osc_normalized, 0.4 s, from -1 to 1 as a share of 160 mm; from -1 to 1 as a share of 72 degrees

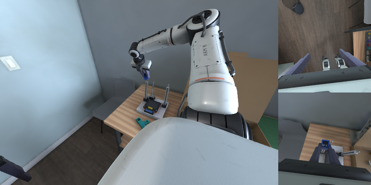R 399 -686 286, 0 -58 -81, -100 -2 2, 29. L 479 95 192, 0 0 -100, 0 -100 0, 128. Base. Head -60 34. Camera 114 -77 590, 41 -72 -57, -87 -50 0

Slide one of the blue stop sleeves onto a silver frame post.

[-0.011, -0.017, -0.059, -0.002, -0.010, 0.000, 0.72, 0.000, 0.000, 0.000, 0.000, 0.000, 0.000, -1.00, 0.000, 0.000, 0.000, 0.000, 0.000]
